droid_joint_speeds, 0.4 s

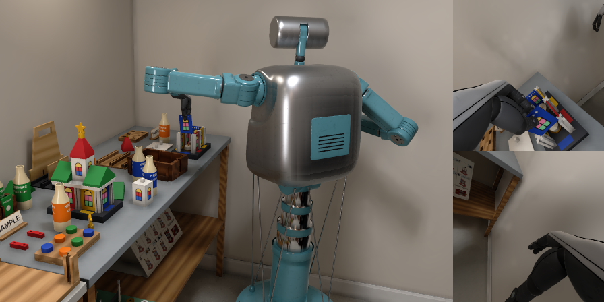R joints -45 34 24 144 31 -64 16, 249 -350 0, -9 0 -100, 100 0 -9, 96, tips 15 -12 123, 21 106 124, 4 106 125. L joints 113 69 -110 108 106 -46 -13, 486 268 183, -3 -7 -100, -69 72 -3, 0, tips 15 -38 124, 21 -53 125, 4 -53 125. Torso joints 319. Base. Camera -1279 1075 664, 82 -48 -31, -49 -87 4

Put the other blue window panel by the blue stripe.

[0.00, 0.00, 0.00, 0.00, 0.00, 0.00, 0.00, 0.00, 0.000, 0.000, 0.000, 0.000, 0.000, 0.000, 0.000, 0.000, 0.000, 0.00, 0.00, -0.02, 0.03, -0.10, 0.03, 0.04, 1.00, 0.000, 0.000, 0.000, 0.000, 0.000, 0.000, 0.000, 0.000, 0.000, 0.000, 0.000, 0.000, 0.000]
